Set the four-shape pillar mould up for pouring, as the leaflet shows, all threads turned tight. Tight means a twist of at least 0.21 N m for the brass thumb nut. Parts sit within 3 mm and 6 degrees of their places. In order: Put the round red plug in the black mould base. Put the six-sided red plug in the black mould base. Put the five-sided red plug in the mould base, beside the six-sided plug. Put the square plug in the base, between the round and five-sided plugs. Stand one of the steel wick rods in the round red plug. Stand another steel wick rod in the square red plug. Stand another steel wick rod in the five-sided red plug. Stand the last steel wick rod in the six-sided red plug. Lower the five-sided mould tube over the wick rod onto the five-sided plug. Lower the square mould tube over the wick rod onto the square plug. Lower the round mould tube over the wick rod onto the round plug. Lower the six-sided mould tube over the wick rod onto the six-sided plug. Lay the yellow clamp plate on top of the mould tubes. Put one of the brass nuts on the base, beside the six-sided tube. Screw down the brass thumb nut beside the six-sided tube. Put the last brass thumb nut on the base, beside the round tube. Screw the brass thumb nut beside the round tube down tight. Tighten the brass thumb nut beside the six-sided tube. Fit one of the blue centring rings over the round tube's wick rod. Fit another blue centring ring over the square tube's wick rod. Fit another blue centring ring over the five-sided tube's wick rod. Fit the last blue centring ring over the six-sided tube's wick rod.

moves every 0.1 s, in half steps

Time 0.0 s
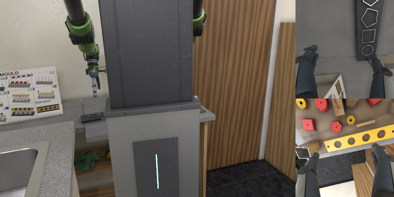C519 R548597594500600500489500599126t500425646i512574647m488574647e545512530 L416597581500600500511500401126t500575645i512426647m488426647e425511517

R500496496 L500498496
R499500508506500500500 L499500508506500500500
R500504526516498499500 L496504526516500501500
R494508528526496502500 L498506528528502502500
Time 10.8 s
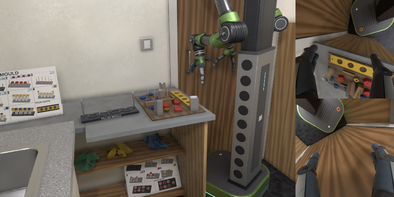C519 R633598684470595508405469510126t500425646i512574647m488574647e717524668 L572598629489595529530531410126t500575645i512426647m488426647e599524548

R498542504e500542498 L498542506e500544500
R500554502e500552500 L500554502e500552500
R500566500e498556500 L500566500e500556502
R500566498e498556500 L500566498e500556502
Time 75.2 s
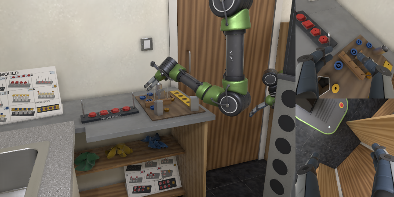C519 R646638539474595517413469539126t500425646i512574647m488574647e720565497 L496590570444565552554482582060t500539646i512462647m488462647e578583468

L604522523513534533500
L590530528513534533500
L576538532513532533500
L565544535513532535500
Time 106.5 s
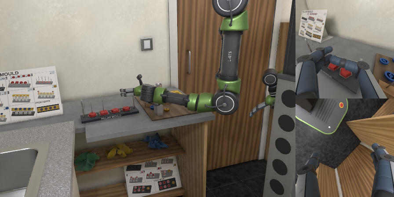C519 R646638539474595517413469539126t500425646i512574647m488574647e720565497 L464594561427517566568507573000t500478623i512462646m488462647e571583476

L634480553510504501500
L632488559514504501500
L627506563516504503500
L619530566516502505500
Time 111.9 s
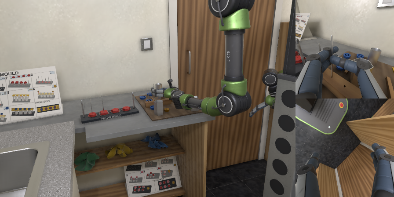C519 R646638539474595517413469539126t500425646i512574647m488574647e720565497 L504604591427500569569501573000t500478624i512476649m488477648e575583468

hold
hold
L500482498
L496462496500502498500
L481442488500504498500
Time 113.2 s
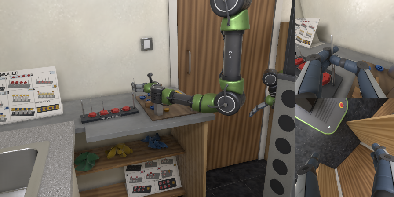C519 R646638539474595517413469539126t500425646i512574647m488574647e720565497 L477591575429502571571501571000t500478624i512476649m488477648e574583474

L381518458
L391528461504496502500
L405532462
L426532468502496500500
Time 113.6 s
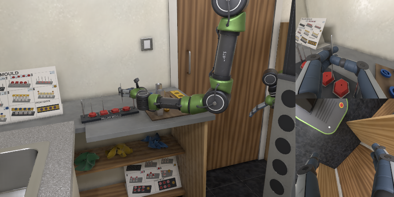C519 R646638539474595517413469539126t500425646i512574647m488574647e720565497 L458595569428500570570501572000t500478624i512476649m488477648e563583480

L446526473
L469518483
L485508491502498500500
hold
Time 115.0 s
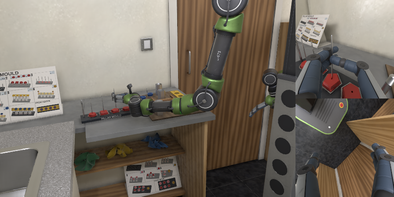C519 R646638539474595517413469539126t500425646i512574647m488574647e720565497 L448602569427499569569500573000t500478624i512476649m488477648e553582484

L496508502
L498504500
hold
hold
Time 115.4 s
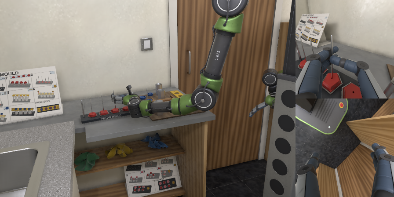C519 R646638539474595517413469539126t500425646i512574647m488574647e720565497 L447604570427499568568500573000t500478624i512476649m488477648e552581484

hold
L500500500500500502500
hold
L498504500
L498506500500500502500
L498508500
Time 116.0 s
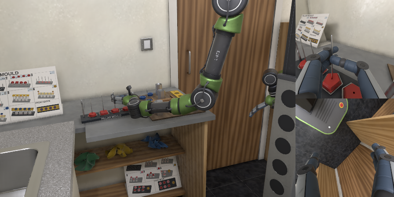C519 R646638539474595517413469539126t500425646i512574647m488574647e720565497 L447604570427498569569500573000t500478624i512476649m488477648e551581485

L500508500
L500508498
L502510498
L502510498
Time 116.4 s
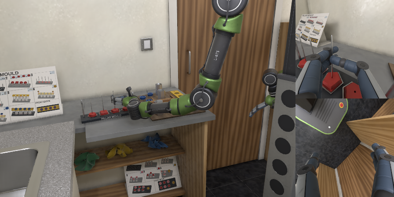C519 R646638539474595517413469539126t500425646i512574647m488574647e720565497 L447606570427498569569501573000t500478624i512476649m488477648e550581485

L502510498
L500508500
hold
hold
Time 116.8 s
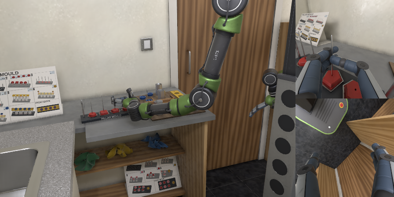C519 R646638539474595517413469539126t500425646i512574647m488574647e720565497 L447608570427498568568501573000t500478624i512476649m488477648e550581485

hold
L502498498
hold
Lt500501500i500494500m500495500
Lt500500499i500494501m500494501
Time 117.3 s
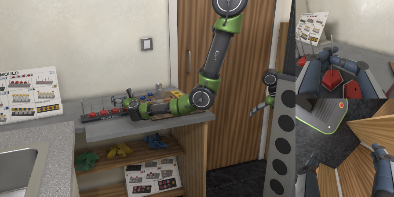C519 R646638539474595517413469539126t500425646i512574647m488574647e720565497 L447608570427498568568501573000t500478623i512475649m488476649e550581485

Lt500500501i500493501m500494501
Lt500500501i500494500m500494500
Li500497499m500497499
Li500497499m500497499
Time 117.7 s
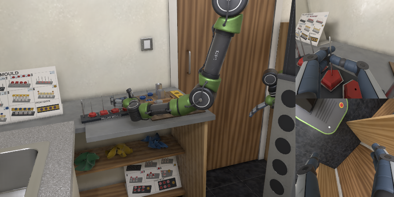C519 R646638539474595517413469539126t500425646i512574647m488574647e720565497 L447608570427498568568501573000t500478624i512468649m488469649e550581485

Li500497499m500497499
Li500497499m500497499
Li500497499m500497499
Li500497499m500497499
Lm500496499
Li500498499
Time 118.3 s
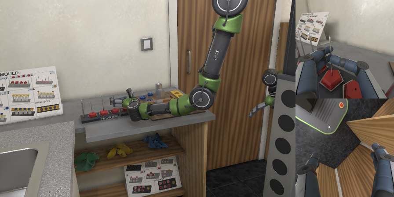C519 R646638539474595517413469539126t500425646i512574647m488574647e720565497 L447608570427498568568501573000t500478624i512463647m488464647e550581485

Li500499499
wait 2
L506496499
L513492493
L518478473
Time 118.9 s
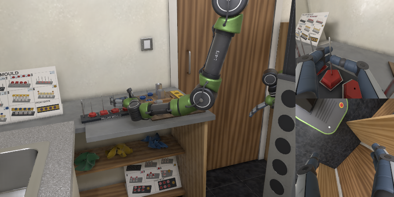C519 R646638539474595517413469539126t500425646i512574647m488574647e720565497 L448607569427498569569501573000t500478624i512462647m488462647e550581485

L526464454
L548458456495500494500
L576462474491500489500
L600472498485498487500
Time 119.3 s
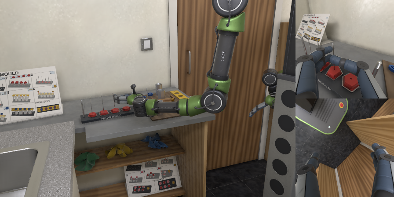C519 R646638539474595517413469539126t500425646i512574647m488574647e720565497 L456601564427503568568501573000t500478624i512462646m488462647e560583480

L617484516483496489500
L624494530483496491500
L623502540483496491500
L618510552481494490500
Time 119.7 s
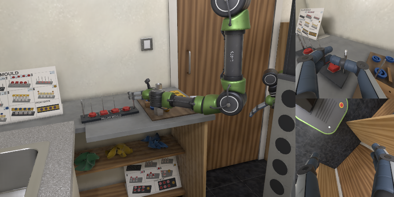C519 R646638539474595517413469539126t500425646i512574647m488574647e720565497 L475601569426515566567504574000t500478624i512462646m488462647e575583473

L611518559481494488500
L603530563482490495500
L589542562488488499500
L570548552492486505500
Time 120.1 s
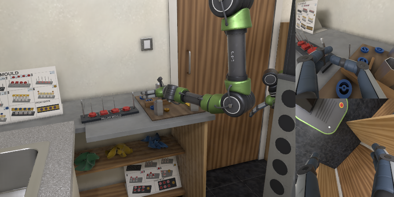C519 R646638539474595517413469539126t500425646i512574647m488574647e720565497 L492606579423523559562509578000t500478624i512462646m488462647e579583466

L551544542496488506500
L532528525
L515514513
L506504502
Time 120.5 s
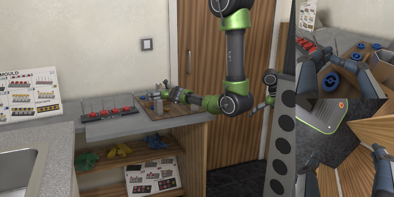C519 R646638539474595517413469539126t500425646i512574647m488574647e720565497 L497611583419522555558512580000t500478624i512462646m488462647e577583466

hold
hold
L493500511498502500500
L486500525
L477498532
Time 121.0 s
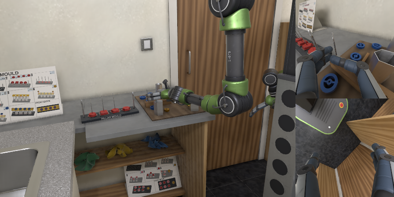C519 R646638539474595517413469539126t500425646i512574647m488574647e720565497 L496611584420522555559512580000t500478624i512462646m488462647e576583467

L476498528498500502500
L481498516
hold
hold
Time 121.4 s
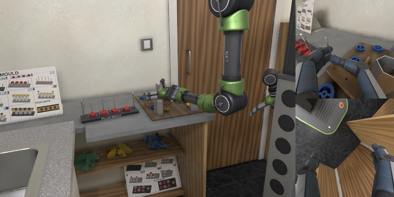C519 R646638539474595517413469539126t500425646i512574647m488574647e720565497 L493611588420522555559514580000t500478624i512462646m488462647e573583471

hold
hold
Li500505500m500505500
Li500503501m500503501
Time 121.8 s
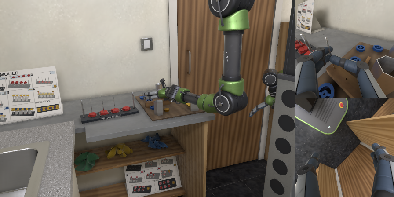C519 R646638539474595517413469539126t500425646i512574647m488574647e720565497 L493611588420522555559514580000t500478624i512463647m488463647e573583471

Li500503501m500503501
Li500503501m500503501
Li500503501m500503501
Li500503501m500504501
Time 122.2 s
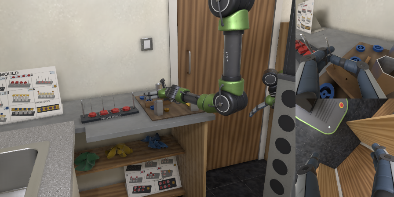C519 R646638539474595517413469539126t500425646i512574647m488574647e720565497 L493611588420522555559514580000t500478624i512466648m488466648e573583471

Li500504501m500504501
Li500505500m500505500
Li500505500m500506500
Li500505500m500506500
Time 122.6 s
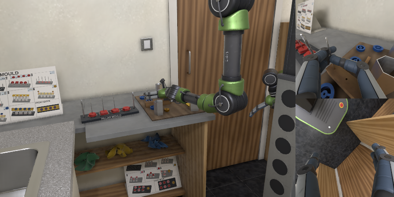C519 R646638539474595517413469539126t500425646i512574647m488574647e720565497 L493611588420522555559514580000t500478624i512471648m488471649e573583471

Li500505500m500506500
Li500505500m500506500
Li500506500m500506499
L500500500t500499499
L500498500
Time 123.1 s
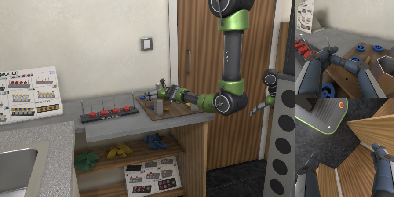C519 R646638539474595517413469539126t500425646i512574647m488574647e720565497 L493611588420522555559514580000t500479624i512476649m488476649e573583471

L500496500i500504499m500504499
L500492500
L500486500
L500480500
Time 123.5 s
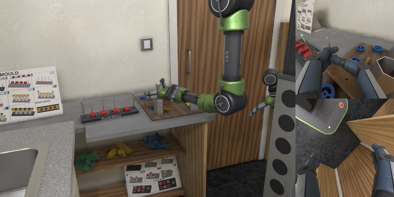C519 R646638539474595517413469539126t500425646i512574647m488574647e720565497 L493610588420522555559514580000t500479624i512476649m488476649e573583471

L500476500
L500478498
L500480498
L500482498
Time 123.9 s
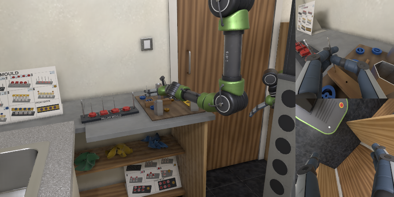C519 R646638539474595517413469539126t500425646i512574647m488574647e720565497 L493607588420522555559514580000t500479624i512476649m488476649e573583471

hold
hold
hold
hold
L500480498
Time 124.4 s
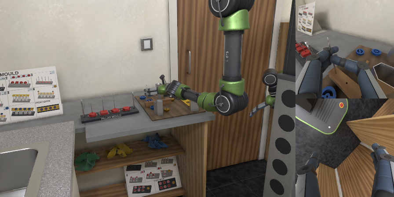C519 R646638539474595517413469539126t500425646i512574647m488574647e720565497 L493605588420522555559514580000t500479624i512476649m488476649e574583471

L498460498500502500500
L493448489498510500500
L486448481496520502500
L474452470494532501500
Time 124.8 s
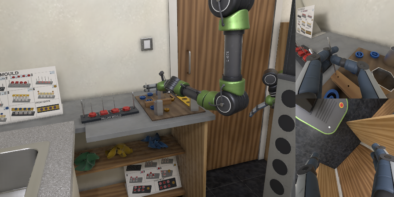C519 R646638539474595517413469539126t500425646i512574647m488574647e720565497 L492600588421523557561514578000t500479624i512476649m488476649e574583471

L465454461496540502500
L456458454496544502500
L450464448498546502500
L444478443500546502500
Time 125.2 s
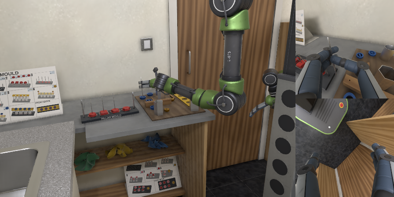C519 R646638539474595517413469539126t500425646i512574647m488574647e720565497 L486592581438524574578517560000t500479624i512476649m488476649e573583474

L437490441502546500500
L431508440504546498500
L425522442504544496500
L430534450504542494500
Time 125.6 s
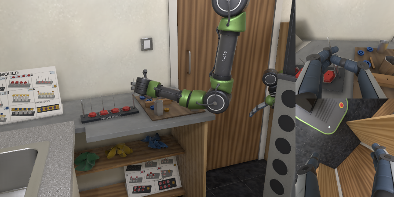C519 R646638539474595517413469539126t500425646i512574647m488574647e720565497 L477592573456523587590516541000t500479624i512476649m488476649e561583480

L437538463502538494500
L452534474502532496500
L465526483500524498500
L481514490
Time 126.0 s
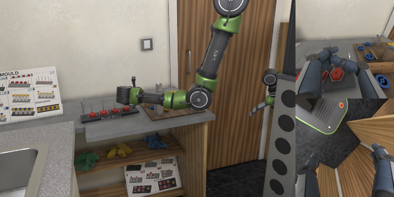C519 R646638539474595517413469539126t500425646i512574647m488574647e720565497 L468598567476522595597513522000t500479624i512476649m488476649e545580484

hold
L500500498500502500500
hold
hold
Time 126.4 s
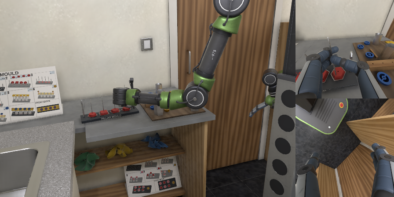C519 R646638539474595517413469539126t500425646i512574647m488574647e720565497 L466599566480522596598513517000t500479624i512476649m488476649e542579485

hold
L501506508504500500500
L501512516508500501500
L500518522512500501500
L500518520512500501500
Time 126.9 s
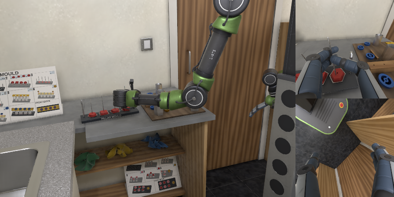C519 R646638539474595517413469539126t500425646i512574647m488574647e720565497 L466600568480518596598512518000t500479624i512476649m488476649e541578485

L499518516
L497514512
L497512508
L500508504
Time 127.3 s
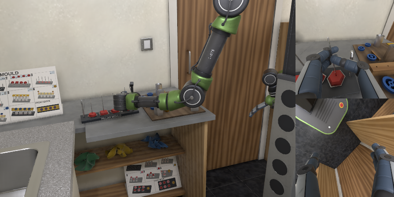C519 R646638539474595517413469539126t500425646i512574647m488574647e720565497 L465603571480515597598512518000t500479624i512476649m488476649e540578486

L500504502
hold
hold
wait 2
L502500498502500502500
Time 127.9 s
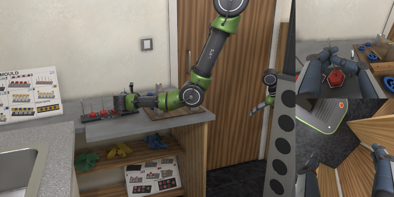C519 R646638539474595517413469539126t500425646i512574647m488574647e720565497 L465604571480515597598512518000t500479624i512476649m488476649e539578486

L502504498
L500506500
L500506502
L500506502
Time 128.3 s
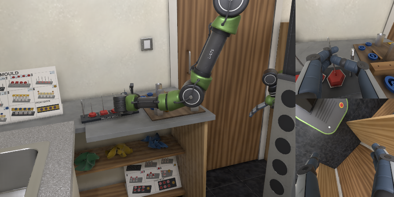C519 R646638539474595517413469539126t500425646i512574647m488574647e720565497 L465605571480514597597513518000t500479624i512476649m488476649e539577487

L502508500
L502510498
L502510498
L500510498
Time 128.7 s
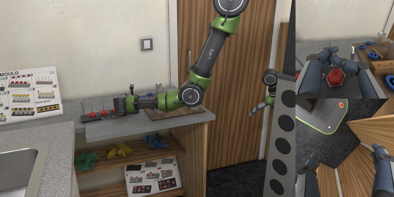C519 R646638539474595517413469539126t500425646i512574647m488574647e720565497 L465606572480514597598513518000t500479624i512476649m488476649e539577487

L500510498
hold
hold
hold
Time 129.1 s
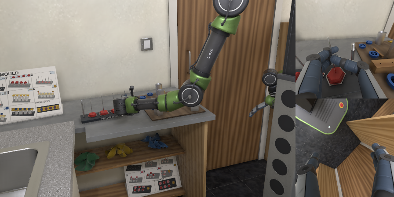C519 R646638539474595517413469539126t500425646i512574647m488574647e720565497 L465608571480514597598513518000t500479624i512476649m488476649e538577487

hold
hold
hold
L502496498
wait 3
Lt500500499i500494500m500494500
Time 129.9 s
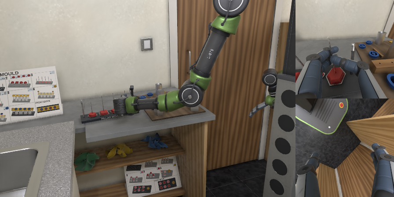C519 R646638539474595517413469539126t500425646i512574647m488574647e720565497 L465608571480514597597513518000t500479624i512476649m488476649e538577487

Lt500500499i500494501m500494501
Lt500500501i500493501m500493501
Lt500500501i500494500m500494500
Li500497499m500497499
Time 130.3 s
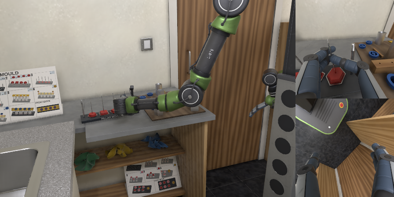C519 R646638539474595517413469539126t500425646i512574647m488574647e720565497 L465608571480514597598513518000t500479624i512469649m488469649e538577487

Li500497499m500497499
L502498500i500497499m500497499
Li500497499m500497499
Li500497499m500497499
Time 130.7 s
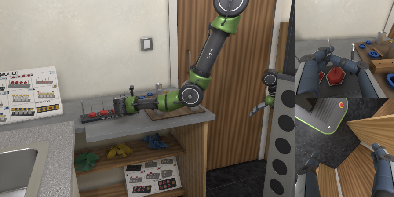C519 R646638539474595517413469539126t500425646i512574647m488574647e720565497 L465608571480514597598513518000t500479624i512466648m488466648e538577487

Li500497499m500497499
Lm500497499
Li500498499
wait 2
L506496495
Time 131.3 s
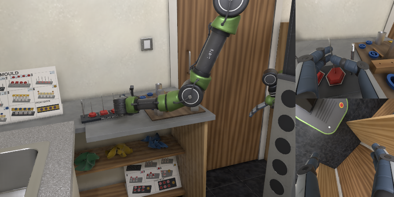C519 R646638539474595517413469539126t500425646i512574647m488574647e720565497 L465608571480514597598513518000t500479624i512462647m488462647e538577487

L509492487
L503478468
L492466451
L488468457
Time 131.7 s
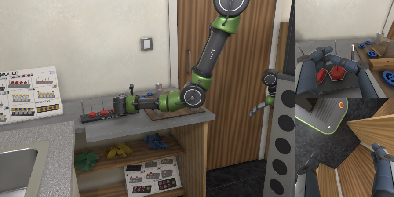C519 R646638539474595517413469539126t500425646i512574647m488574647e720565497 L465605566480514597597513518000t500479624i512462647m488462647e540578485

L492480473
hold
L500496498
hold
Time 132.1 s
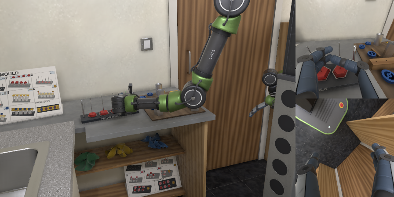C519 R646638539474595517413469539126t500425646i512574647m488574647e720565497 L464603564480514597598513518000t500479624i512462647m488462647e540578484

hold
L532498483493494493500t500533518i500508500m500507500
L559496467485490485500t500555521i500501500m500501500
L578498458478484476500t500550517
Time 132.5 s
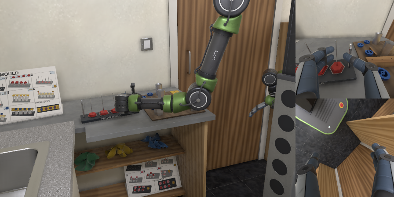C519 R645638539474595517413469539126t500425646i512574647m488574647e720565497 L467603563478518596597510520022t500504640i512466647m488466647e545580483

L575494462474480474500
L558494475474476472500t500515501
L544494484474474472500
L531494491476474470500
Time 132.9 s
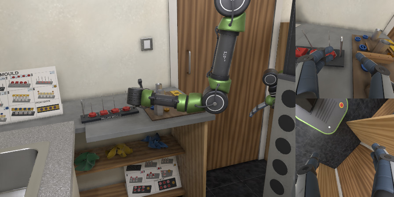C519 R646638539474595517413469539126t500425646i512574647m488574647e720565497 L478603557470538587594498533056t500537646i512464647m488464647e560583479

L527496494476474470500
L524496496476474470500
L524496496474474472500
L524494496474474472500
